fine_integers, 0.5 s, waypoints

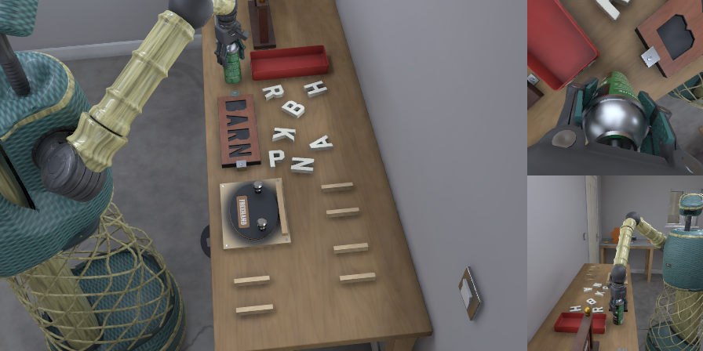R 764 217 108, 0 0 -100, -99 -14 0, 64. Camera 7 -1323 1470, 31 56 -77, 85 -53 -4
76364,21702,10768,23725,-20579,-88,6428

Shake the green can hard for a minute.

74767,18736,16400,24337,-18559,-962,5446
